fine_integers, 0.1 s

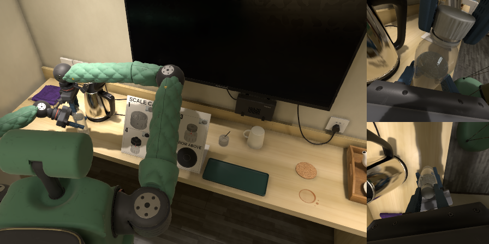R 719 205 201, 0 0 -100, -100 3 0, 29. L 721 192 96, 4 -89 -46, -100 -4 0, 54. Base. Camera -382 -350 1205, 71 1 -70, 2 -100 0
71923,20514,20102,21853,-22541,46,2915,72052,19154,9556,15883,-15336,9652,5369,0,0,0

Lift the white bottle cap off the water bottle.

71970,20488,20136,22993,-21357,47,24,72081,19170,9585,15900,-15318,9622,4949,4,5,1
